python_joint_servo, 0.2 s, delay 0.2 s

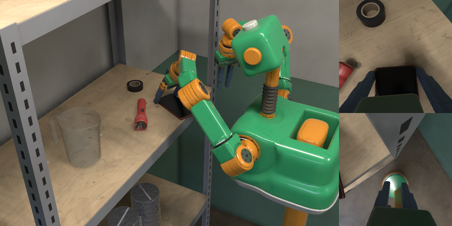R joints 163 43 -116 106 -44 105 -84, 274 -184 62, 13 -10 -99, -64 -76 -1, 20. L joints 134 -7 -115 64 123 -64 41, 451 -81 14, 47 -21 -86, -41 -91 0, 77. Torso joints 929. Camera -247 1095 847, 42 -72 -55, -87 -49 -2
right.servo_j([2.840, 0.743, -2.017, 1.842, -0.767, 1.835, -1.470])
right.gripper.move(0.020)
left.servo_j([2.347, -0.119, -1.999, 1.120, 2.139, -1.111, 0.710])
left.gripper.move(0.077)
torso.move(0.929)

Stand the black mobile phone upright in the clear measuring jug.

right.servo_j([2.841, 0.743, -2.016, 1.842, -0.766, 1.836, -1.470])
left.servo_j([2.349, -0.131, -1.977, 1.062, 2.156, -1.162, 0.676])
left.gripper.move(0.073)
